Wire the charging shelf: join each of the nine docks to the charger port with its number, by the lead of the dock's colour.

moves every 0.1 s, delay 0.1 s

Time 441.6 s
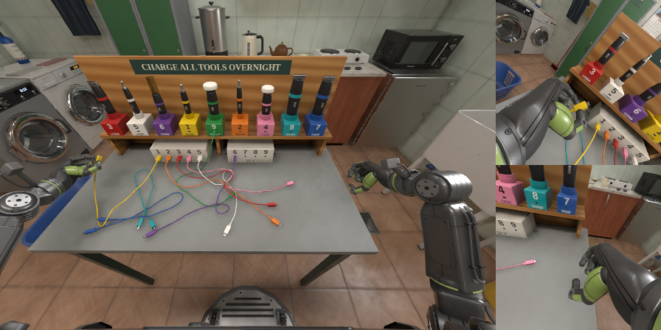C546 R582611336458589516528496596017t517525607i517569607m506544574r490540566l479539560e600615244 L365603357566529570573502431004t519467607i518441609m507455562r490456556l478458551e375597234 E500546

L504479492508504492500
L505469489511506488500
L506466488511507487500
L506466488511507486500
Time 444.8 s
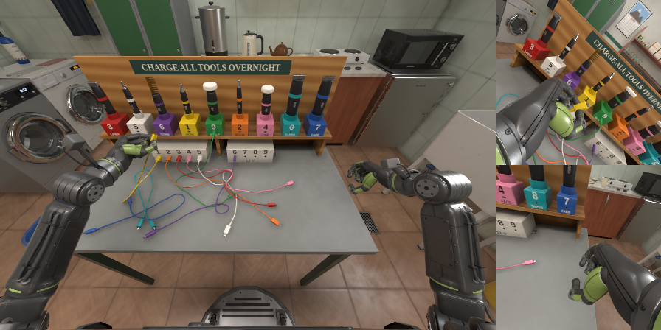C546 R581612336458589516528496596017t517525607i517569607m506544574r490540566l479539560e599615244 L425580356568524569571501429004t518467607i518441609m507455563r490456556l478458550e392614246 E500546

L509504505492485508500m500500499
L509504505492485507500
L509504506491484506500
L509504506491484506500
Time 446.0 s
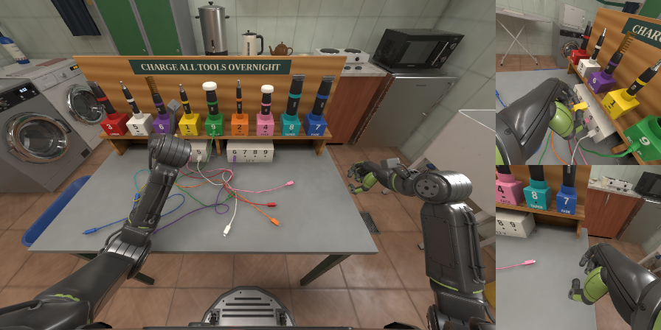C546 R581612336458589516528496596017t517525607i517569607m506544574r490540566l479539560e599615243 L434588365504566575600503492003t518466607i519441609m507455562r490456556l478458550e426612286 E500546

L504511516484493501500m500500501
L501514520482497500500e521484520
L499515521482499500500e520484517
L499514520484500501500t503482489i504520486
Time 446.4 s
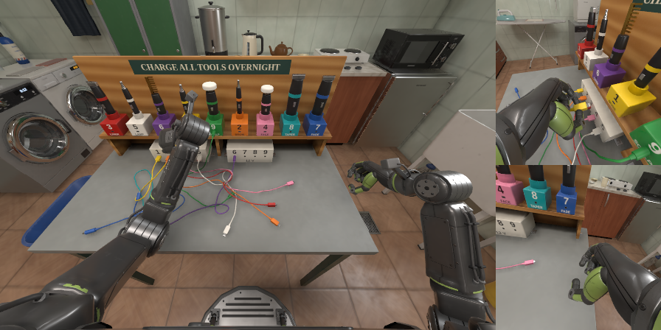C546 R581612335458589516528496596017t517525607i517569607m506544574r490540566l479539560e599615243 L435595372497583556600503500003t517466606i519441609m507455562r490456556l478458550e435605294 E500546

L499511516487500501500t503479487i505522483
L499508511490500500500t504477484i506525480
L499504506495500500500t504474482i507527478
L499501502t503478485i506524482m500500499
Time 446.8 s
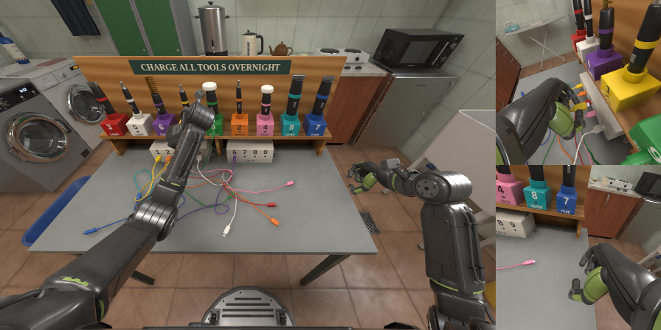C546 R581612335458589516528496596017t517525607i517569607m506544574r490540566l479539560e599615243 L435601378496592540600504500004t518467607i518441609m507455563r490456556l478458550e438599299 E500546

Lt502482489i505520486m500499498r500499499l500499499
Lt501486492i504517489r500500499
Lm500499500l500500501
Lt501485491m500501501r500501500l500501501
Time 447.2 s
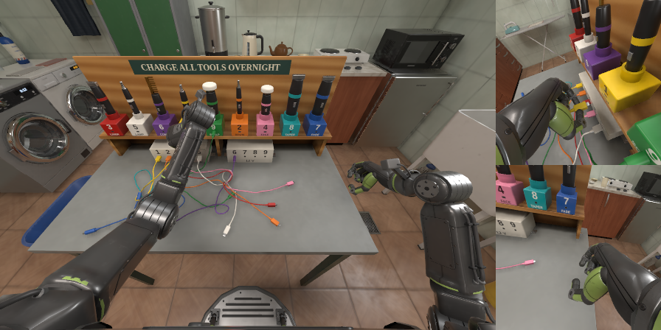C546 R581612335458589516528496596017t517525607i517569607m506544574r490540566l479539560e599615243 L435601378496592540600505500004t518467607i518442609m507454561r490456555l478457549e438599299 E500546

hold
L498500498
hold
hold
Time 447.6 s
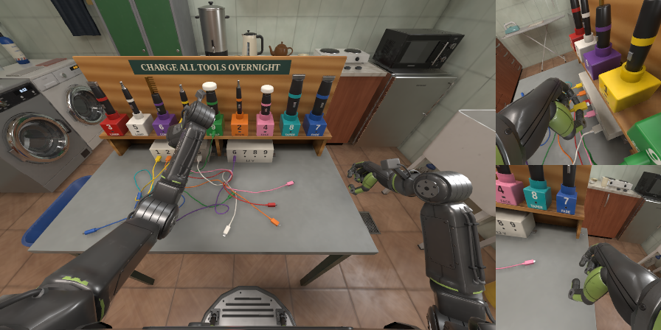C546 R581612335458589516528496596017t517525607i517569607m506544574r490540566l479539560e599615243 L435601378496592540600505500004t518467607i518441609m507455562r490457555l477458550e437599299 E500546

L499499500
L498499507500501499500
L497499513
L497499515501501499500
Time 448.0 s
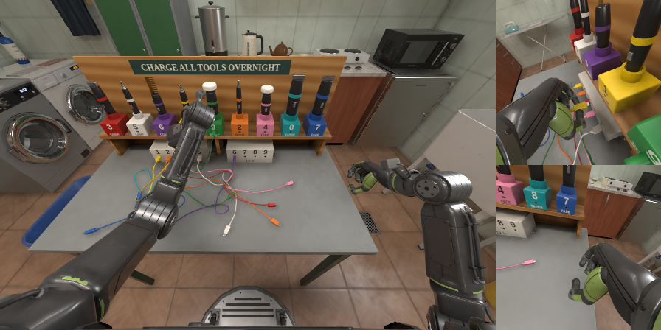C546 R581612335458589516528496596017t517525607i517569607m506544574r490540566l479539560e599616243 L434601381497592540600504499004t518467607i518441609m507455562r490457555l477458550e438598300 E500546

L498499513502501499500
L499498507502500499500
L499498502
hold
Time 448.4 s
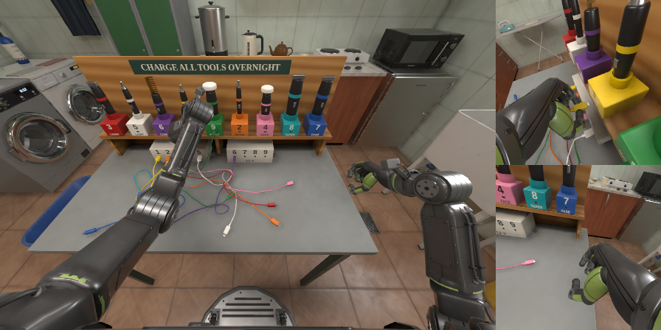C546 R581612335458589516528496596017t517525607i517569607m506544574r490540566l479539560e599615243 L434601385498591541600503498004t518467607i518441609m507455562r490457555l477458550e439596301 E500546

hold
hold
hold
L499499501502501500500
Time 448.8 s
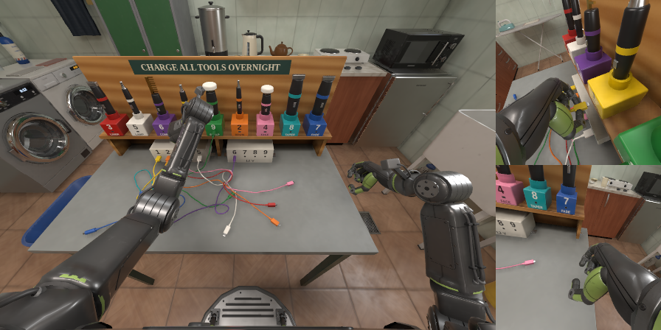C546 R581612335458589516528496596017t517525607i517569607m506544574r490540566l479539560e599615243 L434601386498591541600503498004t518467607i518441609m507455562r490457555l477458550e439596301 E500546

L499499503503501500500
L499499504504501500500
L499499504504501500500
L499499504
